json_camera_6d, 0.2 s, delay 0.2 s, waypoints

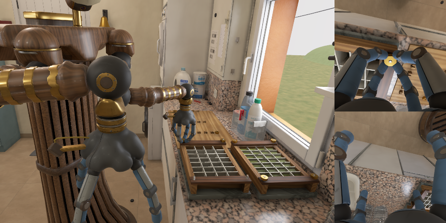R -120 200 515, -4 93 35, 45 -30 84, 195, tips 0 -110 179, 109 0 179, 0 109 179, -109 0 179. L 89 156 1259, -4 93 35, -87 -21 45, 23, tips 0 21 179, 21 0 178, 0 -21 179, -21 0 178. Base. Camera 697, 4 -93 -35
{"right": {"position": [-0.120, 0.200, 0.515], "rotation": [-0.891, -0.195, 0.410, 0.452, -0.298, 0.841], "gripper": 0.195, "thumb": [0.000, -0.110, 0.179], "index": [0.109, 0.000, 0.179], "middle": [0.000, 0.109, 0.179], "ring": [-0.109, 0.000, 0.179]}, "left": {"position": [0.089, 0.156, 1.259], "rotation": [-0.489, 0.291, -0.822, -0.871, -0.206, 0.446], "gripper": 0.023, "thumb": [0.000, 0.021, 0.179], "index": [0.021, 0.000, 0.178], "middle": [0.000, -0.021, 0.179], "ring": [-0.021, 0.000, 0.178]}, "base": [0.000, 0.000, 0.000]}

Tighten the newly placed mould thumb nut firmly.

{"right": {"position": [-0.121, 0.200, 0.514], "rotation": [-0.891, -0.194, 0.410, 0.452, -0.297, 0.841], "gripper": 0.195, "thumb": [0.000, -0.110, 0.179], "index": [0.109, 0.000, 0.179], "middle": [0.000, 0.109, 0.179], "ring": [-0.109, 0.000, 0.179]}, "left": {"position": [0.089, 0.155, 1.259], "rotation": [-0.796, 0.186, -0.576, -0.604, -0.305, 0.736], "gripper": 0.008, "thumb": [0.000, 0.012, 0.173], "index": [0.008, 0.003, 0.171], "middle": [0.000, -0.007, 0.171], "ring": [-0.007, 0.000, 0.171]}, "base": [0.000, 0.000, 0.000]}
